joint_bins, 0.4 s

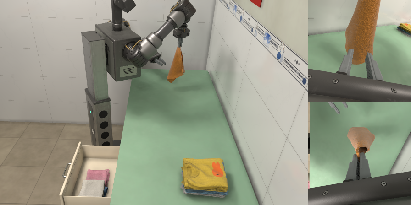R joints 131 5 -114 91 -62 40 -90, 510 -31 1172, 0 9 -100, 100 0 0, 3. L joints 80 55 -123 122 16 2 -117, 466 117 978, 33 -91 -26, -94 -34 0, 28. Torso joints 758. Base. Camera -548 -1575 1838, 41 74 -53, 88 -47 3

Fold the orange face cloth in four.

125 129 131 126 122 124 154 0 124 124 131 131 132 117 128 65 128 128 128 128
